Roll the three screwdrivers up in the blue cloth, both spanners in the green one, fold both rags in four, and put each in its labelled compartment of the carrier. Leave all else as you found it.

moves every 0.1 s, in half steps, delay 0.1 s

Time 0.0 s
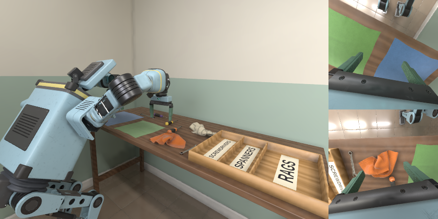C513 R495568466500600501413500550110e464521396 L410572544500600500413500550110e340530573

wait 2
L500502500
R500502500e502494499 Le500496500
Re503490497 Le499492502
Re505488497 Le498490501
Re505488497 Le498490501
Re505486497 L500502500e498488501
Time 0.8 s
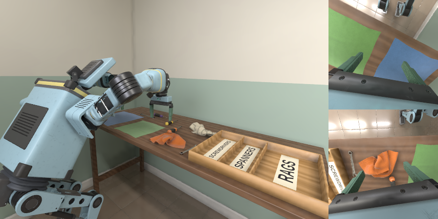C513 R495568466500600501413500550110e465519396 L410572544500600500413500550110e339529573

Re507482498 Le498486501
Re507480496 Le498482501
Re507478496 Le498482501
R500502500e507478496 Le499482502
Re509478496 L500502500e499480502
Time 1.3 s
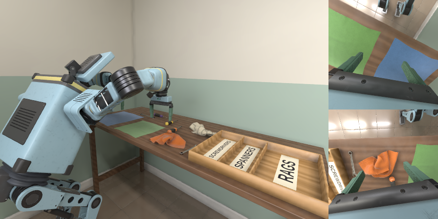C513 R496568466500600501413500550110e466514395 L410572544500600500413500550110e339524574

Re509476498 Le498478499
R498502499e507476498 Le498478499
Re509478498 L498502499e500480500
Re509476498 Le500480500
Re511476499 Le500480500
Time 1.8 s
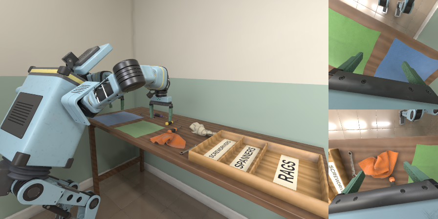C513 R495568466500600501413500550110e468508394 L410572544500600501413500549110e339519574

Re511476499 L501500498e501476498
R500500500e511476499 Le501476496
Re511478499 Le501476496
Re511480499 Le499476496
Re513482499 Le500476494
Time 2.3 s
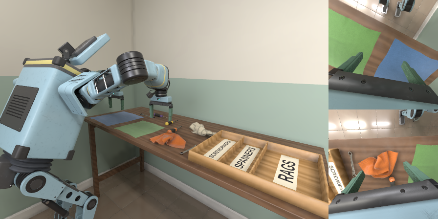C513 R496568466500600501413500550110e471501394 L410572544500600501413500549110e339512573

Re513484499 Le500474492
Re513486497 Le501474490
R499500498e513488497 L499502498e499474487
Re511492497 Le499476487
R500500500e509498498 Le499482489
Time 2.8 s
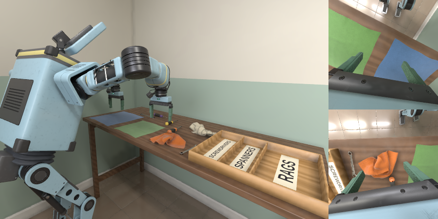C513 R496568466500600501413500550110e475497394 L410572544500600501413500549110e339505571

Re505500497 L500500500
R500496500e502498499 Le500488494
Re501498496 L500496500
L500494500
hold
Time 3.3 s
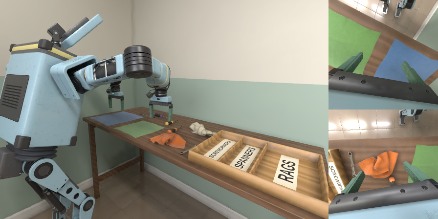C513 R496568466500600501413500550110e476497393 L410572544500600500413500549110e339501568

hold
hold
hold
hold
B502499501
B508494503
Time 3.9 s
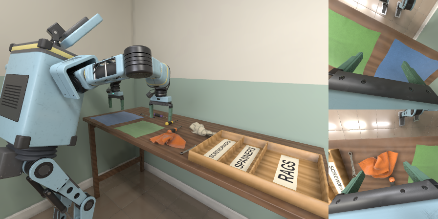C513 R495568466500600500413500550110e477497393 L410572544500600500413500549110e339501568

B517487506
L505502503 B527480510
B535475513
B540471516
B543469517
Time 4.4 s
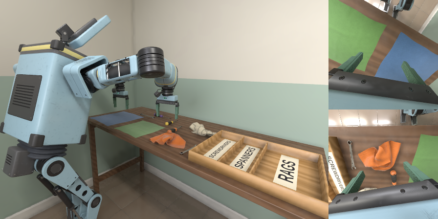C513 R507568476501600501412500548110e491497402 L420572551501600501412500547110e348501574

B544468517
B543469516
B540471515
B534475513
B527480511
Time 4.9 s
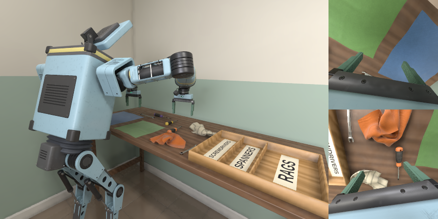C513 R533568499500600500409500542110e520497424 L441572568500600500409500541110e367501586

B518487507
B508494503
hold
hold
hold
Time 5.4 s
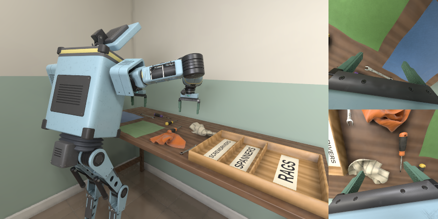C513 R541568507500600500408500540110e530497432 L448572574500600500408500539110e373501591

hold
hold
hold
hold
hold
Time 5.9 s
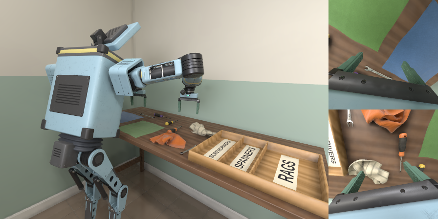C513 R541568507500600501408500540110e530497432 L447572574500600501408500539110e373501590

hold
R487510501500502500496 L516508517504514501496
R475518502500502500493 L530516535508526502492
R470522503500502500500 L535520540508530502500
R470522503500504500496 L535516538508532502496
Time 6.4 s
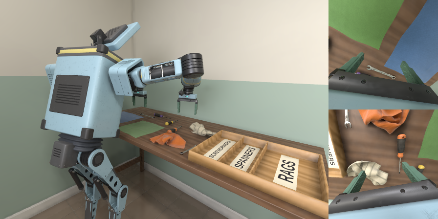C513 R538570507500600501409500541103e530497432 L450573578500600503412498548102e376503589

R470520503 L534516536508532500500
R472518503500502500497 L532516535508530500496
R474518504500504500500 L532516535508530502500
R475518502499504502496 L531514533508532502497
R477516502 L529514532510532501500
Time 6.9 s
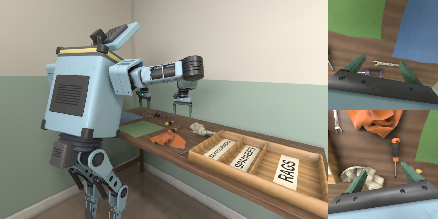C513 R530575508501600500410501544096e532500434 L460578588500599510430493571094e384508586

R477516502500502500496 L527514530510532501496e522506485
R477516502500504500500 L528514528508530500500
R479514501500504500497 L526510527508530500496
R481514501 L524512527508532502500
R481514501500502500496 L523510525508532502496
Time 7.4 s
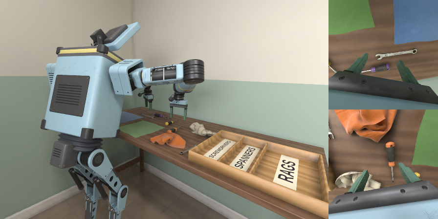C513 R524580508500600500411500546085e533503435 L467581596503598518454485588083e390512582

R483512502500504500500 L521512524508530500500
R483512502502504501497 L519510522510530501496
R483512502 L520510520510532501500
R485510502500504500496 L518508519508532502496
R487508501 L516508519508530502500
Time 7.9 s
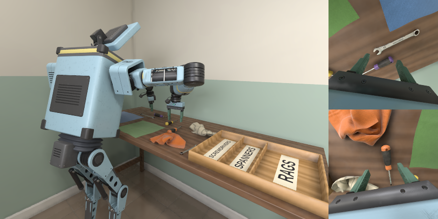C513 R519583509500600501413500549078e533507436 L473584603508597525483477596075e394515579

R487508501500502500496 L516508517508530500496
R487508501500504500500 L515506514508530500500
R489508501499504502497 L511506513508532502497e502500499
R491508502 L509506513508532502500e500498500
R494506500500502500496 L509504513508530500496
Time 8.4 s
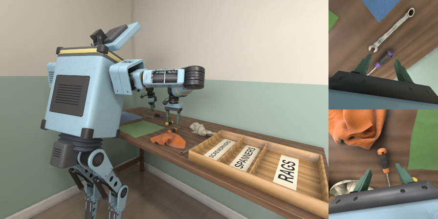C513 R516585509500600500414500552067e534510437 L477586607514595528512470595064e395517578

R494504500500504500500 L508504510508530500500
R494504500500504500497 L506504508508530502496
R494504500 L507502504508532502500
R496502499500504500496 L505502503508532500496
R498502499 L503502503508530500500
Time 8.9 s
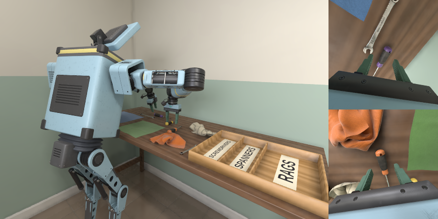C513 R514587509500600500416500554060e534512437 L479587609521593531539463584056e394518579

R498502501498502499500 L501500502508528502500
L502500501504518501500
hold
hold
hold
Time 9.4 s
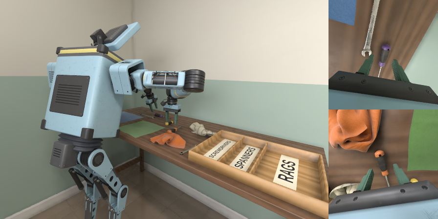C513 R514587509500600499417500555056e535514438 L480587610527591531555460573052e391518581

R502512499500500500497 L509518506495504497497
R503526497 L517534515491508494496
R502530499500498500500 L519538515488508491500
R502528499502496501497 L517532513488508491500
R502526499 L514528510488508491500
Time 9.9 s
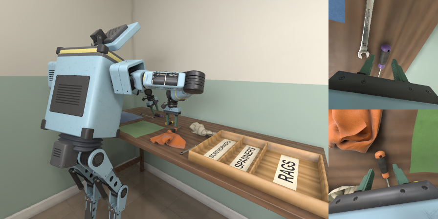C513 R514592509500600500416500555050e535515438 L483593613533592522557462573048e393525579

R502524499500498500500 L511522507490508491497
R500524500 L507518506493504494500
R500524500 L505518503499502498500
R498524499 L505514503
R500522500500500500497 L506512502
